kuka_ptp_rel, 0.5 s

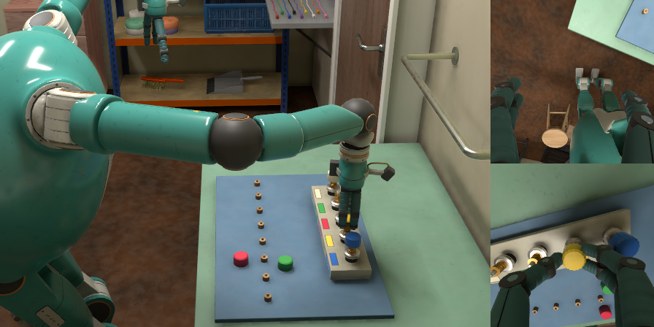R joints 96 70 -79 73 -83 81 -36, 588 -358 95, 0 0 -100, -49 -87 0, 21, tips 0 -19 145, 12 19 146, -12 20 146. L joints 127 86 -69 130 -55 98 -14, 324 207 312, 0 0 -100, 0 -100 0, 126, tips 0 75 145, 12 -74 147, -12 -74 147. Torso joints 429. Base. Camera -6 -1393 880, 29 82 -49, 94 -33 0

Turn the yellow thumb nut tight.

R: PTP_REL {A1 0.22, A2 0.06, A3 -0.43, A4 0.35, A5 -0.36, A6 -0.36, A7 59.12}
R: GRIP(6.2)
L: PTP_REL {A1 -0.05, A2 0.08, A3 -0.01, A4 0.04, A5 -0.01, A6 -0.03, A7 -0.06}
